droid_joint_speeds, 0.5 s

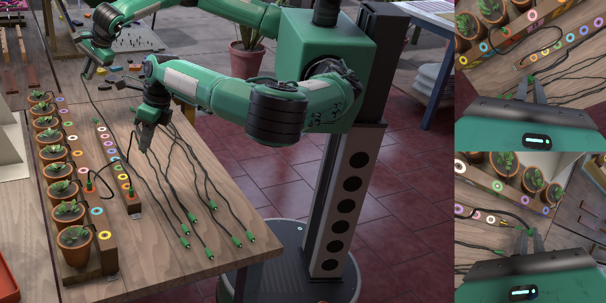R joints 104 21 -103 78 -99 77 2, 759 -111 196, 39 -11 -91, 75 -54 39, 12. L joints 117 56 -115 118 -90 77 42, 548 277 179, 22 4 -97, -30 -95 -11, 13. Torso joints 592. Camera 465 1272 803, -11 -84 -54, -99 8 8

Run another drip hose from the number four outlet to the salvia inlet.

[-0.19, 0.08, 0.30, -0.13, 0.24, -0.43, -0.34, 1.00, -0.11, -0.13, 0.04, 0.23, -0.63, -0.28, 0.77, 1.00, 0.000]
